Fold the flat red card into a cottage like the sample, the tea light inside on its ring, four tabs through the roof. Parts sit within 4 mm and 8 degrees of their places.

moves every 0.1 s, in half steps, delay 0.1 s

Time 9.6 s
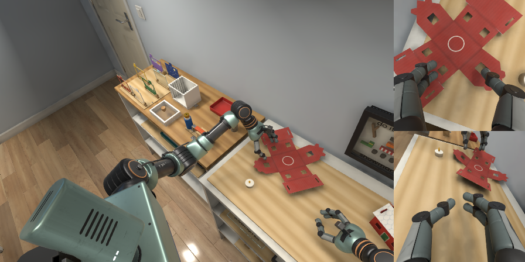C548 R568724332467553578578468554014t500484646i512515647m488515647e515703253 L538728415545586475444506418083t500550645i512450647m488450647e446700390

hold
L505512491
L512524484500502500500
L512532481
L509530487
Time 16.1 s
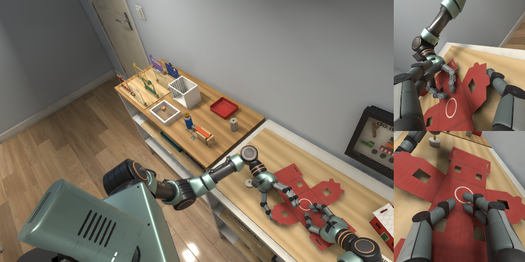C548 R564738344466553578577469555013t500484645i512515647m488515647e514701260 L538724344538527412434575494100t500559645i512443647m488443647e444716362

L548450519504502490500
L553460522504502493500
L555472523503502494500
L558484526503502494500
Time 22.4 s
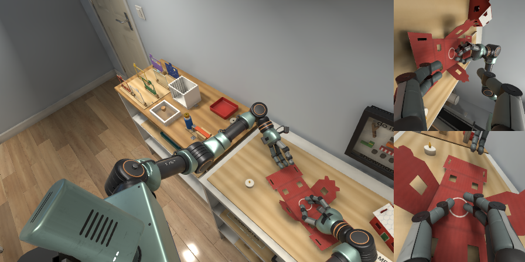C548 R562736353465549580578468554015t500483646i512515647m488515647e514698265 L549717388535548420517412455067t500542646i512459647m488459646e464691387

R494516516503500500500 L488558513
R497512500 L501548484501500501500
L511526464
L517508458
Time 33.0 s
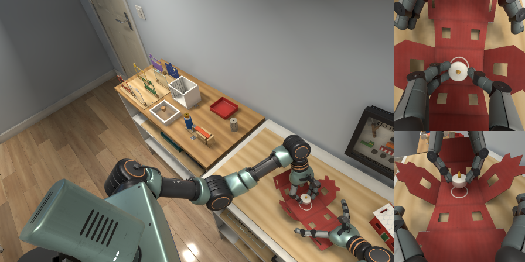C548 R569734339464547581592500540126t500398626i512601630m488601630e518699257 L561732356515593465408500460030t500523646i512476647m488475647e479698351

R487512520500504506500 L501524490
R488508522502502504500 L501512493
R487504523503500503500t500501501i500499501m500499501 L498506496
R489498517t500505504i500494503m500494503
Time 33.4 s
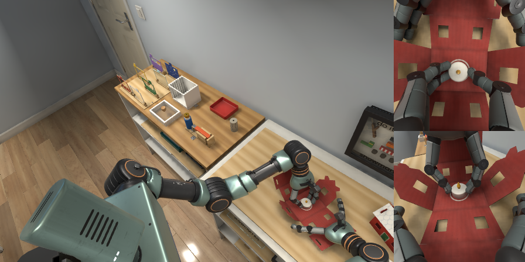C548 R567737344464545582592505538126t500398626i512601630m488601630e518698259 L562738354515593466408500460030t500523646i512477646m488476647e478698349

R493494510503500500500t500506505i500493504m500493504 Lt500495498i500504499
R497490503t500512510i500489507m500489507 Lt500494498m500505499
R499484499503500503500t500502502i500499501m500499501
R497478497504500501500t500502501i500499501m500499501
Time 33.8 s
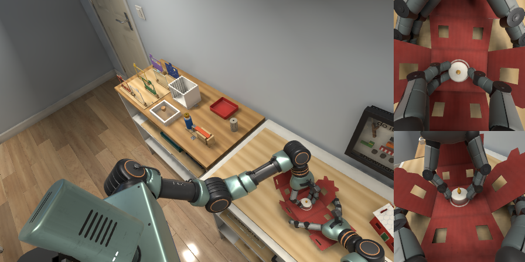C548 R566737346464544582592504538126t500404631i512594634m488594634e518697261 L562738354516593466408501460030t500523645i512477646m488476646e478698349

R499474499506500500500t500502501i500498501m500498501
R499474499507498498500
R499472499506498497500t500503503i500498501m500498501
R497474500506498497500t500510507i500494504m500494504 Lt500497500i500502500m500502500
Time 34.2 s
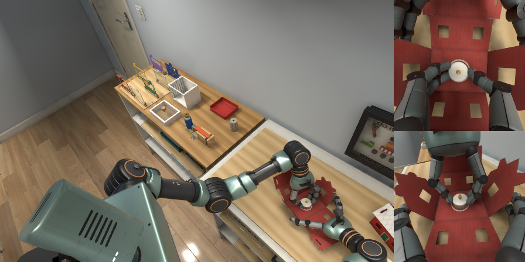C548 R566732346463540584592503539126t500407633i512591636m488591636e517698260 L562738354516593466408501460030t500523645i512477646m488476646e478698349

R494478503507498498500t500504503 L499500499t500501500i500499500m500499500
R496482504t500505504i500495504 Lt500502500i500498500m500498500
Rt500504502i500495503m500496503 Lt500503500i500497500m500497500
Rt500501501i500498501m500499501 L496496499t500504500i500496500m500495500
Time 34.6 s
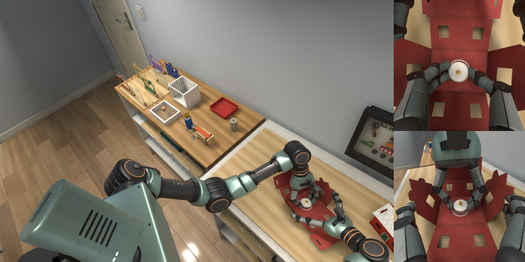C548 R565728347463538585592500540126t500413638i512586639m488586639e517699260 L562738354515593466408500460032t500525646i512476646m488475646e479698349

Rt500501501m500499501 L497494500t500506500i500495500m500492501
R499498499 L496484504
R498496496i500499501 L495472509i500497500m500498501
R500496494t500502501m500498501 L489454515
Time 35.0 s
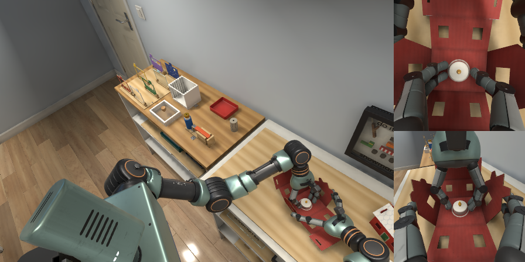C548 R566727347463537585592500540126t500415639i512584640m488584640e517699260 L562737354515593465408500460043t500530646i512471647m488469647e479698350

R500496494i500498501 L487438520t500501500m500501500
R498496496i500498501 L484426532496500496500i500499500
R498496496t500509505i500493505m500492505 L481420542490498488500
Rt500512505i500490505m500489505 L474424555481500482500t500502500i500498500m500498500
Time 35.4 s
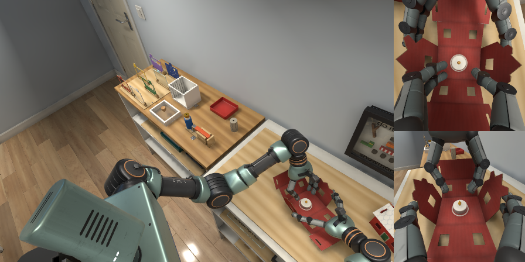C548 R566727346463537585592500540126t500416640i512583641m488583641e517699260 L560725359516592464408501460045t500532646i512470647m488469647e479697354

Ri500489505m500489505 L467434565474506484500t500501500i500499500m500499500
Rt500504501i500499500m500501500 L465448574467508483500t500503500i500497500m500497500
Rt500497500i500499501m500500501 L468468571462510482500t500501500i500499500m500499500
Rt500497500 L469484569458510478500t500504500i500496500m500496500
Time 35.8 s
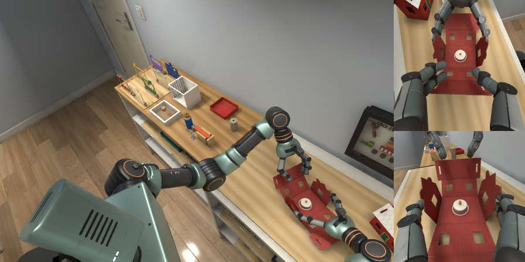C548 R566727346463538585592500540126t500427645i512573646m488573646e517699259 L554711372526582449408505462048t500533646i512468647m488468647e473695371

Ri500494501m500497501 L473496562458508475500t500501500i500499500m500499500
Rt500505501i500497501m500495501 L475516553458506475500t500504500i500495500m500495500
Rt500506501i500496501 L479536543458506475500t500501500i500499500m500499500
Rt500503501m500499500 L490552520466504477500t500504500i500496500m500496500
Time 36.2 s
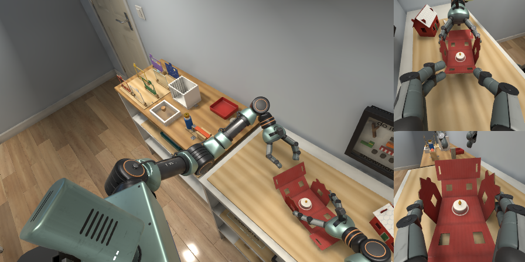C548 R566727346463538585592500540126t500425645i512571646m488573647e517699259 L549710386534557425407510465053t500535646i512466647m488466647e464692386

Rt500501500m500499500 L500562494478502485500
Ri500498500 L505548480490502493500
Rt500501500 L502522486t500501500
hold
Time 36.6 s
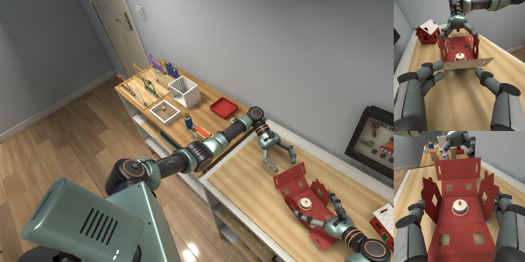C548 R566727346463538585592500540125t500428646i512570647m488570647e517699259 L548721387537538415407514465059t500539646i512463646m488463647e464691387

Rt500501500i500499500m500499500 L497496497500500500500
hold
Rt500501500
Rt500502500i500498500m500499500
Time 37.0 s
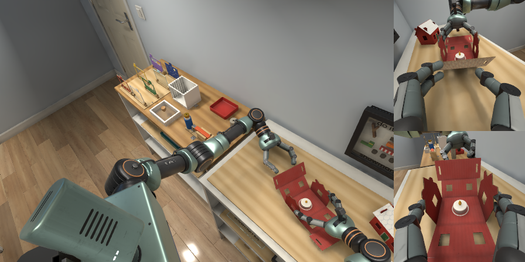C548 R566727346463538585592500540122t500429646i512568647m488569647e517699259 L548722387537537415407514466060t500539646i512462646m488462647e464691386

hold
Rm500499500
Rt500502500i500499500m500499500
Rm500499500
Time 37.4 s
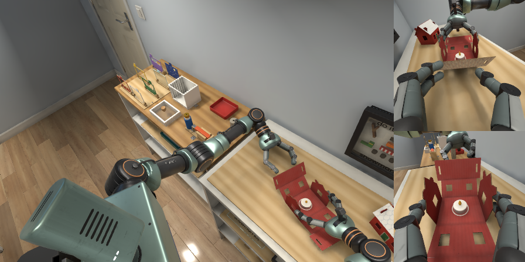C548 R566727346463538585592500540119t500431646i512567647m488568647e517699259 L548722387537537415407514466060t500539646i512462646m488462647e464691386

Rm500499500
hold
hold
R500498497
R501498499t500499500i500501500
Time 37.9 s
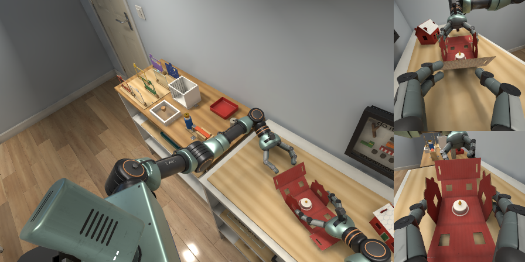C548 R566727346463538585592500540117t500433646i512566647m488567647e517699259 L548722387537537415407514466060t500539646i512462646m488462647e464691386

Rt500498500i500502500m500502500
Rt500497500i500503500
hold
hold
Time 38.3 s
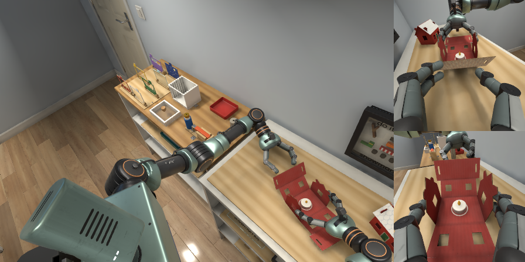C548 R566727346463538585592500540121t500430646i512568647m488569647e517698260 L548722387537537415407514466060t500539646i512462646m488462647e464691386

hold
hold
R496498496 L506482476
L515468454500498500500
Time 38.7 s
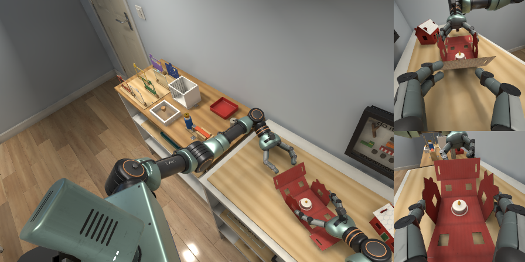C548 R566727346463538585592500540123t500429646i512570647m488569647e517698260 L548722387537537415407514466060t500539646i512462646m488462647e464691386

L522464441499498499500
R497496497 L524466435497500497500
L527474432496500499500
L527486435496500499500
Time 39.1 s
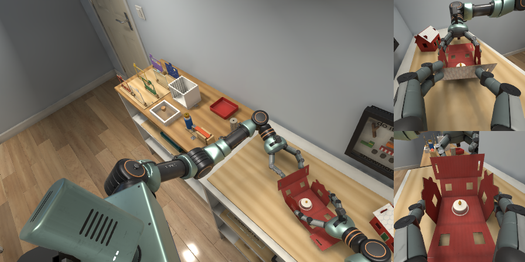C548 R566727346463538585592500540123t500429646i512569647m488569647e517699259 L553715376538536415408514465060t500539646i512462646m488462647e464696381

L524494444494500497500
L519500452494500497500
L514506458497500497500
L511510467497500497500
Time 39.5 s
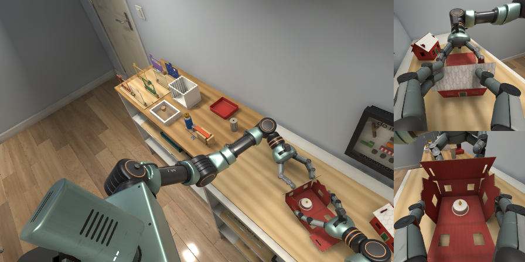C548 R566727346463538585592500540123t500429646i512569647m488569647e517699259 L558714364538533414408514464060t500539646i512462646m488462647e466699375

L508510477496500499500
L504506487496500499500
L501504493496500496500
L500504494
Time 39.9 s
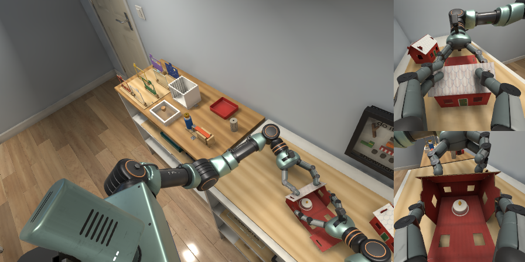C548 R566727346463538585592500540123t500429646i512569647m488569647e517699259 L560716359539530413408514464060t500539646i512462646m488462647e467700372

L500502494497500500500
L498498496
L500490497
Rm500500499 L498482496
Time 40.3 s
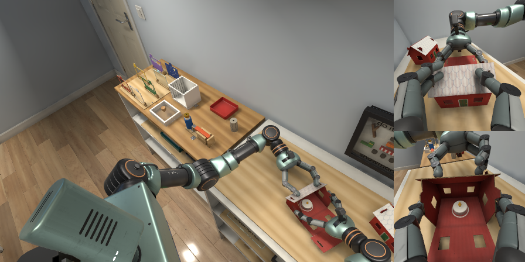C548 R566727346463538585592500540123t500429646i512569647m488570647e517699259 L561716358539528412408514464060t500539646i512462646m488462647e468700371

L502478489
L505484480
L505490483
Rm500500501
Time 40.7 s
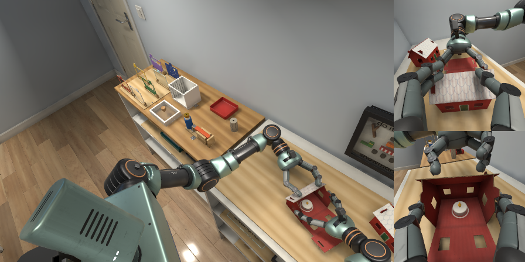C548 R566727346463538585592500540123t500429646i512569647m488569646e517699259 L561713356539528412408514464060t500539646i512462646m488462647e468700370

hold
hold
L500498494501498499500
L501498487501496499500
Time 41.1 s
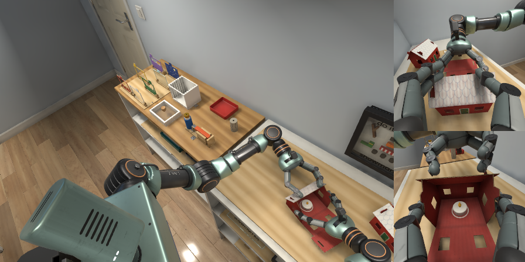C548 R566727346463538585592500540123t500429646i512569647m488570647e517699259 L562713355539528412408514464060t500539646i512462646m488462647e468700370

L500500489
Rt500496500i500505500m500504500 L498504496
R498496496t500493498i500508498m500507498 L497506500
R501494490 L497506500
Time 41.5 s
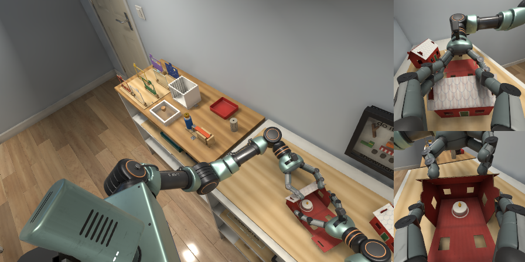C548 R566727346463538585592500540126t500427646i512572647m488572647e517699259 L562713354540528413409515462060t500539646i512462646m488462647e467701369

R512490473
R519484455501498496500t500503501i500496501m500497501
R525480447508488477500t500507503i500496502m500498501
R523478445515476457500t500507501i500497501
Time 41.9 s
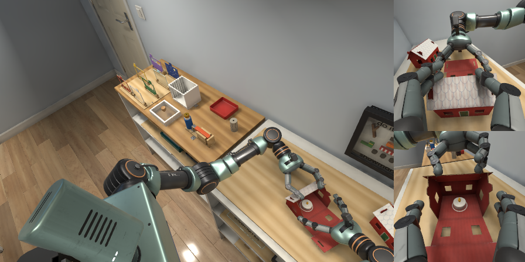C548 R569725339463538585591497541126t500424644i512575646m488575646e518699256 L562714354540528413409515462060t500539646i512462646m488462647e467701369

R523478448519472447500t500506501i500494501m500494501
R523482451519470444500i500492500
R522486452517470445500t500503500i500495500m500494500 Lm500501500
R521488454517470445500t500506500i500494500m500493500 Lt500501500
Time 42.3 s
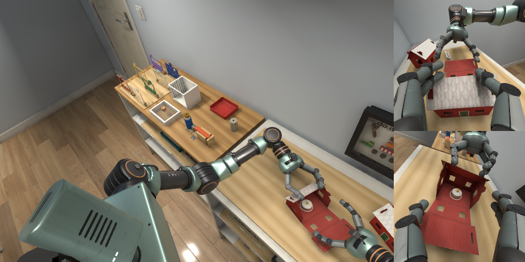C548 R574721328461542582572458556119t500431646i512567647m488569647e523697251 L562714354540528413409515462060t500539646i512462646m488462647e467701369

R519490455519470444500t500508500m500496500
R517494458519470447500t500509500i500492500m500493500
R517496461517468445500t500502500i500500499m500499500
R514500464519468444500i500498500m500496500
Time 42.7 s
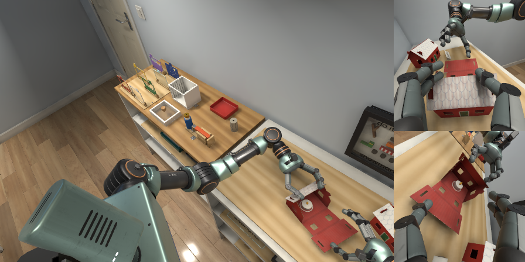C548 R579720319461547579535428560104t500441646i512561647m488562647e526696246 L562714354540528413409515462060t500539645i512462646m488462647e467701369

R511506470520468445500t500500499i500496500m500495500
R508514477518470448500t500508499i500491500m500489500
R500528497514476456500t500505500i500499500m500501500 Lm500501499
R492538512510480466500i500498500m500498500
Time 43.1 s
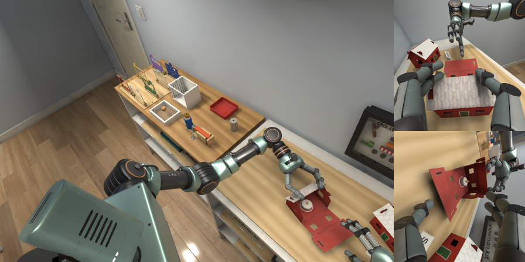C548 R581722313463552577491415552095t500443645i512556647m488555647e527695243 L562714354540528413409515462060t500539645i512462646m488462647e467701369

R491526513506490481500t500498500i500497500m500497500
Rt500501500m500497500
Rt500503500i500496500m500496500
Rt500504500i500497500m500497500 Lm500500501
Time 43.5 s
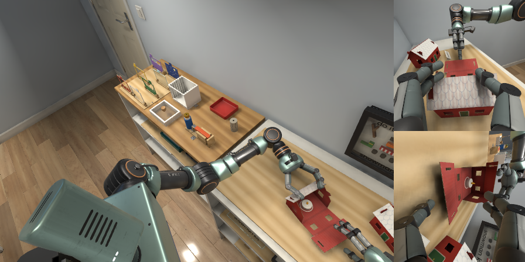C548 R580727315464553577477415548092t500444646i512553647m488554647e526697244 L562714354540528413409515462060t500539645i512462646m488463646e467701369

hold
Rt500500499m500499500
R500498500t500504500i500496500m500497500
Rt500499500i500499500m500500499
Rt500503501i500496500m500497500 Lm500499500
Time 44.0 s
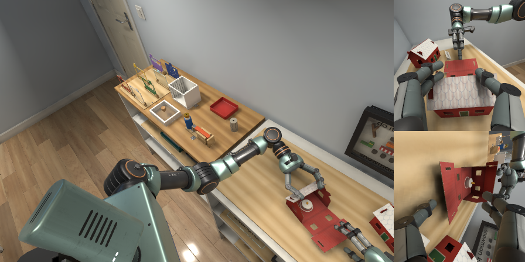C548 R580727315464553577478415548085t500448645i512550647m488551647e526696244 L562714354540528413409515462060t500539645i512462646m488462647e467701369

R499500501t500500499i500501500m500501500
Rt500501500
Rm500501500
R492500514
R479502541500498500500
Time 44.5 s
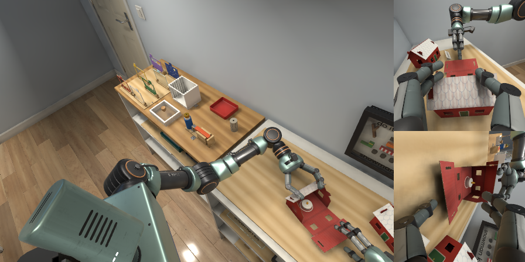C548 R581727315464553577478415548084t500449645i512550647m488551647e526696245 L562714354540528413409515462060t500539645i512462646m488462647e467701369

R475490548
R484462532501500501500
R489438517504500501500
R488430522506500503500 Lm500500499
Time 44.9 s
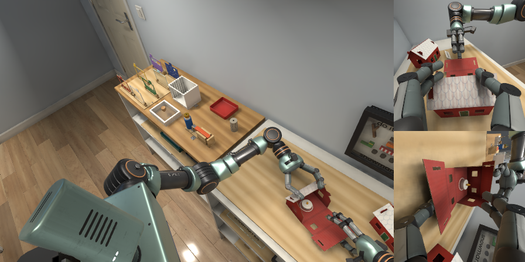C548 R577724323463553577478415548085t500449646i512550647m488551647e524696249 L562714354540528413409515462060t500539645i512462646m488462647e467701369

R482432535506500503500
R477438546507500504500
R473450554507500504500
R470458559510500504500
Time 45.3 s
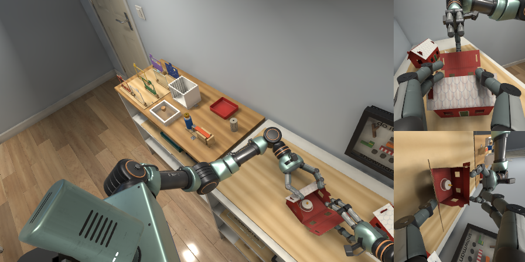C548 R574710330463549579479413544085t500448646i512550647m488551647e523696253 L562714354540528413409515462060t500539645i512462646m488462646e467701369

R471468558510500504500
R472482551509500505500 Lm500500501
R476492543507500504500
R480500536506500503500 Lt500501501
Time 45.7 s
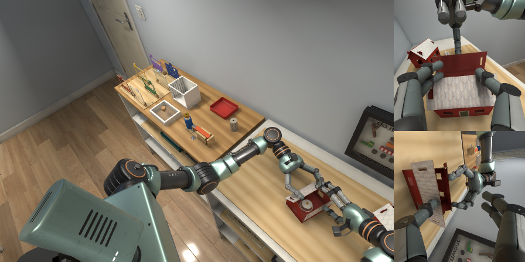C548 R568704342461542582482409538085t500448646i512550647m488551647e521695260 L562714354540528413409515462060t500539645i512462646m488462646e467701369

R486504528506500503500
R488506519506500503500 Lm500501500
R489508515
R492508512t500501499 Lt500502500
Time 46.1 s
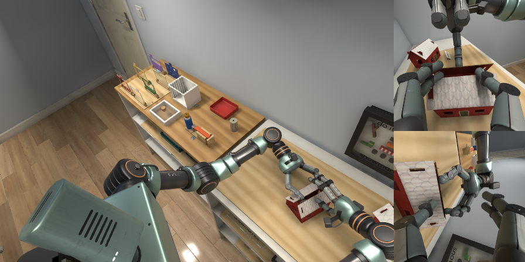C548 R565704349460538583484408534085t500448646i512550647m488551647e519695263 L562714354540528413409515462060t500539646i512462646m488462647e467701369

R493508510
R495508509
R493508510 Lt500501499
R493508510t500499501
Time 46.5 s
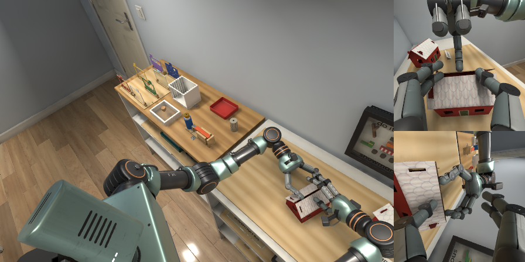C548 R564706350460539583484408535084t500450644i512550647m488551647e518695264 L562714354541528413409515462060t500539646i512462646m488462646e467701369

R493508510t500498501
hold
Rt500497502 Lm500499501
hold
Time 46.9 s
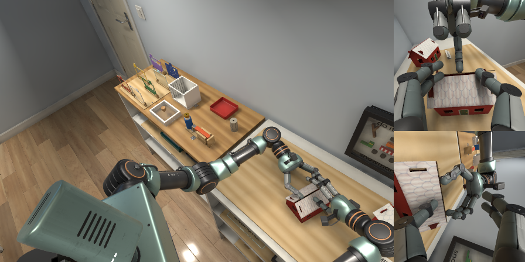C548 R564706351461539583483408536083t500450645i512550647m488551647e518695264 L562714355541528413409514461060t500539645i512462646m488463646e467701369

Rt500496502
R496500504t500496501 Lt500502501
R499490499t500495500 L500504497499502499500
R505476486 L499498499
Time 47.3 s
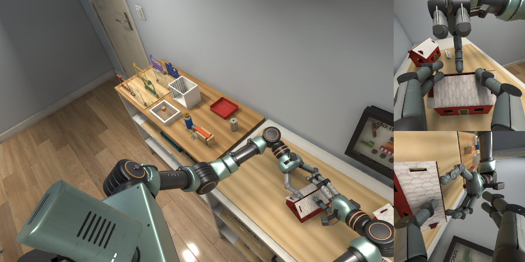C548 R564706350461539583483408536083t500450646i512550647m488551647e518695264 L562714355541528413409514461060t500539645i512462646m488463646e467701369

R514462467 L497484500m500498501
R522452447t500501500 L488464513
R528446428t500502500 L476442538t500499500m500500499
R532450424 L465436565m500501499
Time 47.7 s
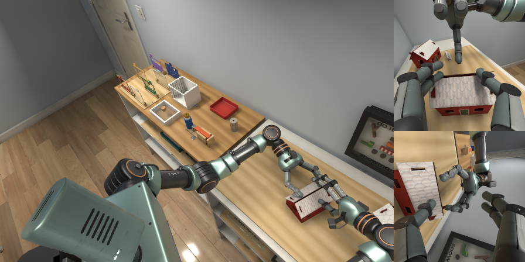C548 R567699345460538584484407534087t500446646i512550647m488551647e521694261 L562710356541527413409514462062t500541646i512462646m488461647e467701370

R534456425 L456438587
R524470444 L464456575
R510486471 L480478539
hold
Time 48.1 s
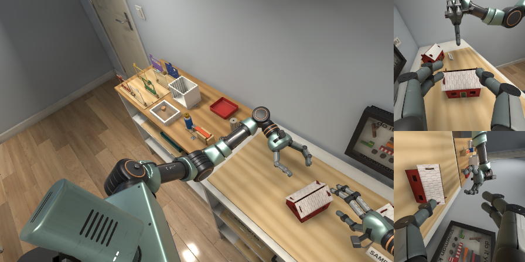C548 R574691330460538584484407534086t500448646i512550647m488551647e527692252 L554699372541528413409515462061t500540646i512462646m488462646e463697381

hold
R499498499
L497498497
hold
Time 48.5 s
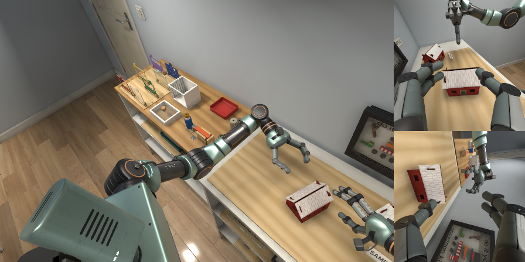C548 R574690329460538584484407534086t500448646i512550647m488551647e527692251 L554698373541527413409515462061t500540646i512462646m488462646e463696382

hold
hold
hold
hold
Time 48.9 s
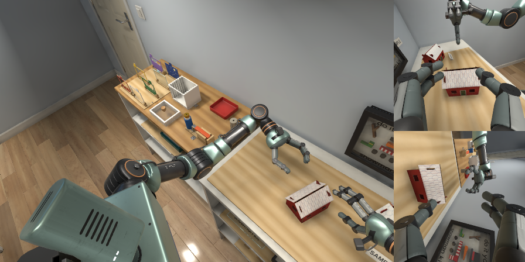C548 R574690329460538584484407534086t500448646i512550647m488551647e527692251 L554698373541527413409515462061t500540646i512462646m488462646e463696382

hold
hold
hold
hold
